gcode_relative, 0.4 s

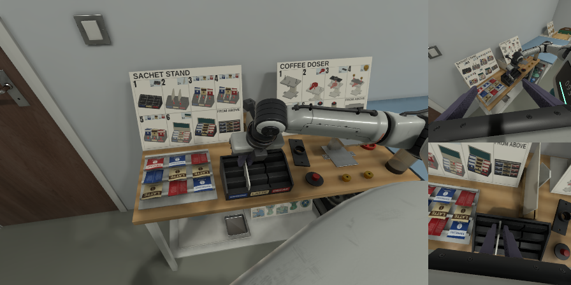R 426 -347 90, 32 -13 -94, -41 -91 -1, 20. L 333 82 462, 34 -78 -53, -90 -43 7, 128. Base. Camera 139 -44 570, 60 -39 -70, -54 -84 0

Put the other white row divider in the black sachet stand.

T1 G91 G1 X-0.1 Y0.1 Z10.1 A0.2 B-0.1 C-0.3 S19.8
